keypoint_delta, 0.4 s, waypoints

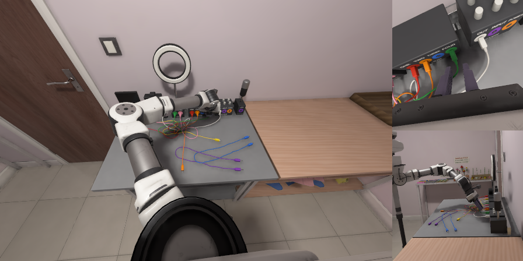R 82 535 633, 7 84 53, 99 0 -12, 23. Base. Camera 1413, 0 74 67, 100 0 0

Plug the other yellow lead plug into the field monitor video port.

R474486468556501500550501458 B500500500
